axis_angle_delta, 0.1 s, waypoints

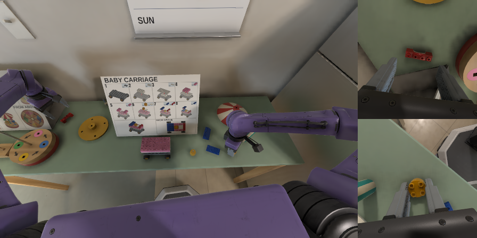R 304 -291 21, -17 -17 -97, -69 72 -1, 31. L 606 565 77, 6 11 -99, -85 53 0, 76. Base. Camera 120 -9 617, 55 -7 -83, -12 -99 0

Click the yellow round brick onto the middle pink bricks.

right position: 0.0 0.0 0.0; rotation: 0.72 0.69 0.11 0.4; gripper: 1.9
left position: 0.0 0.0 0.0
base: 0.0 0.0 0.0
